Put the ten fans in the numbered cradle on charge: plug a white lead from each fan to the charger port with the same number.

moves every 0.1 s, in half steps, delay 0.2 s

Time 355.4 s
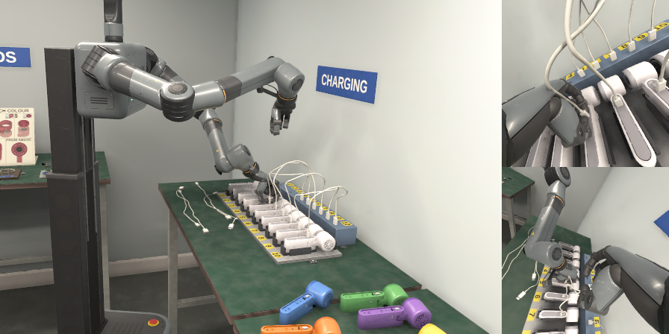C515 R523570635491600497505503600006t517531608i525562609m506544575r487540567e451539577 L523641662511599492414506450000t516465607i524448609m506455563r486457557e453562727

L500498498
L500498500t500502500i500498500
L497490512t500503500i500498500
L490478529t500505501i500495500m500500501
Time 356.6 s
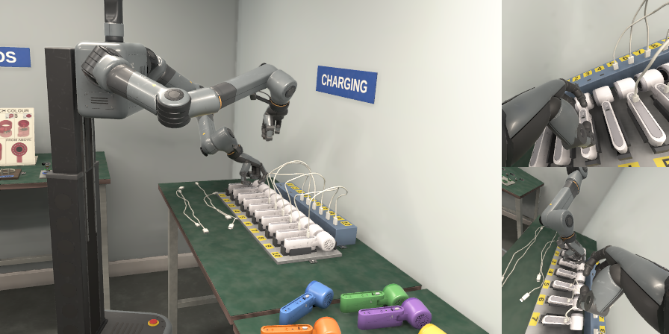C515 R515578639493600496497503600009t517529608i526564609m506544575r487540567e448543574 L507629687514597482415503448016t517476608i526432609m506456573r487460566e444556758

R424568531502478500500 L436480576486498497500m500500501e428452577
R424568531502478498500 L436480576486498495500e426442571
R426566529502480498500 L438480574488498495500
R426568529502480498500 L440482569488498497500
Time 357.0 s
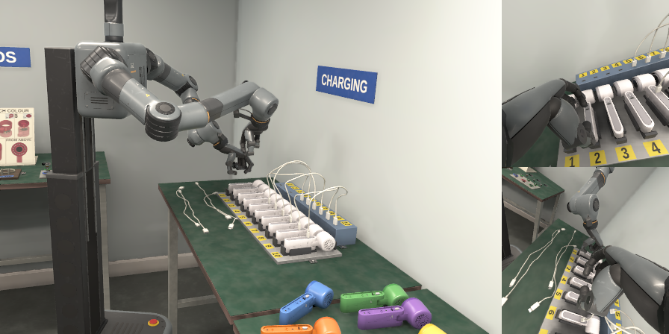C515 R497595646495600496478503598009t517529608i526564609m506544575r487540567e439554570 L491624705518594470415500447015t517476608i526432609m506456575r487460566e425544781

R426568531502478498500 L454486552490500497500
R424568531500478500500 L469492535494500499500
R426568531502478500500e478524502 L484496519496500500500
R428568530502478498500 L495498506498500500500
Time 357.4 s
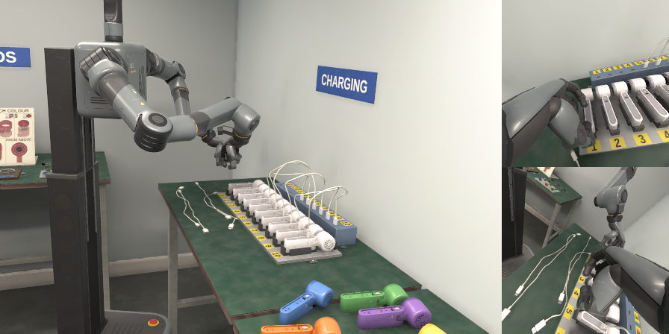C515 R483608652497600496465502594009t517529608i526564609m506544575r487540567e434560570 L481621716521591464415498447016t517476608i526432609m506456575r487460566e414534788

R426568529502478498500
R424568529502478498500
R426566531502480498500
R426566531502480500500
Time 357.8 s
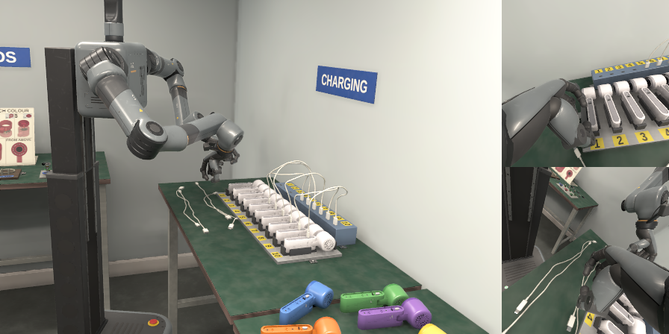C515 R467623658498600497450502587009t517529608i526564609m506544575r487540567e430565571 L480620717521590463416497447016t517476608i526432609m506456575r487460566e411531789

R428564528502480500500
R434560528502480498500
R450546522502484498500
R465532513502490500500 L500500502
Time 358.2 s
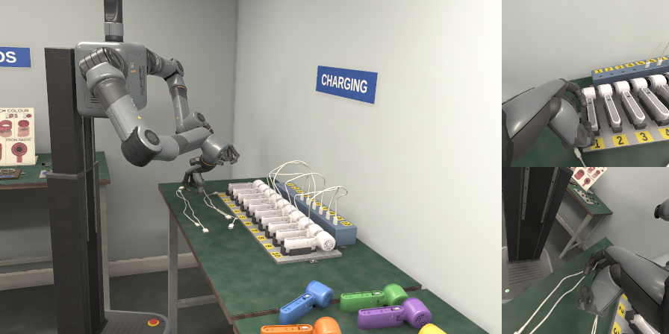C515 R450639665500600498436501577009t517529608i526564609m506544575r487540567e424573576 L480620717521591463416497447016t517476608i526432609m506456575r487460566e412531789

R482516506
hold
R500500500500500500500
R500500500
